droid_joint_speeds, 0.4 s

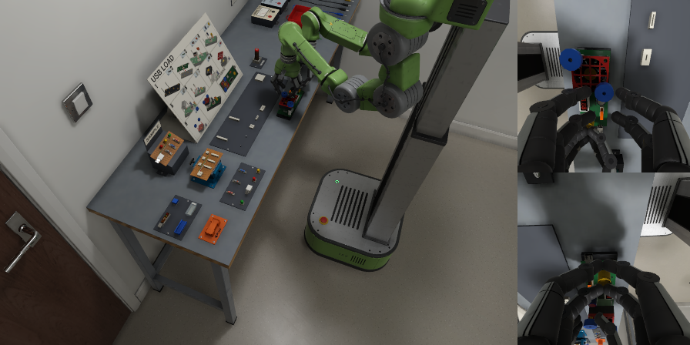R joints -7 -26 42 92 154 130 -32, 389 -72 904, 2 35 -94, -100 3 -1, 0, tips 18 -7 146, 18 6 146, -18 5 145, -18 -8 145. L joints -29 -20 63 64 128 137 -25, 419 13 932, 0 0 -100, 100 -3 0, 31, tips 18 23 147, 18 -24 147, -18 -18 145, -18 19 145. Torso joints 796. Base. Camera 87 1127 1997, 22 -54 -81, -93 -37 -1

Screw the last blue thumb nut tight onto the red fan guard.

[0.00, 0.00, 0.00, 0.00, 0.00, 0.00, 0.00, 1.00, 0.000, 0.000, 0.000, 0.000, 0.000, 0.000, 0.000, 0.000, 0.000, 0.000, 0.000, 0.000, 0.09, 0.26, -0.43, 0.28, -0.15, 0.21, 1.97, 0.76, 0.000, 0.000, 0.000, 0.000, 0.000, 0.000, 0.000, -0.002, 0.002, 0.000, 0.003, 0.002, 0.000, 0.000, 0.000, 0.000]
